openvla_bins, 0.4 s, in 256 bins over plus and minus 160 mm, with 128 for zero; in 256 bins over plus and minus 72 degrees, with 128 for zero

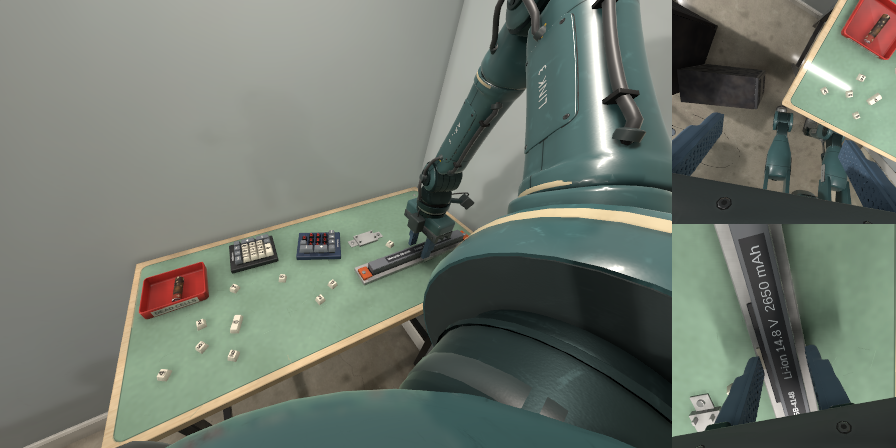R 214 59 642, 1 75 66, 42 60 -68, 40. L -401 84 194, 0 75 66, 77 -42 48, 110. Base. Head -39 41. Camera 1307, 0 -75 -66

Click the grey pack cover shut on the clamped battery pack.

128 116 117 128 128 128 103 128 128 128 128 128 128 255 128 128 128 128 128
